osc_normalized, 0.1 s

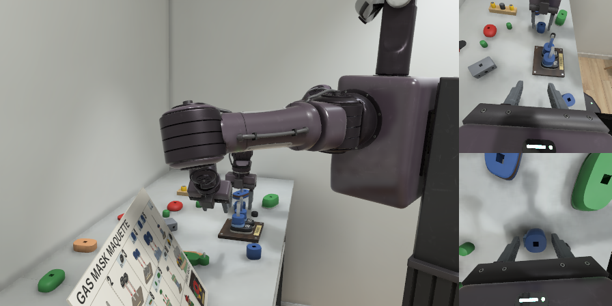R 607 -138 23, 0 0 -100, -88 -47 0, 66. L 450 159 136, 33 -58 -74, -86 -50 1, 51. Base. Camera -264 904 536, 65 -73 -22, -74 -67 3

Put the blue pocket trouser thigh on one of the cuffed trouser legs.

[0.001, -0.001, -0.005, 0.000, 0.000, 0.000, 0.52, 0.000, 0.000, 0.000, 0.000, 0.000, 0.000, 0.07, 0.000, 0.000, 0.000]
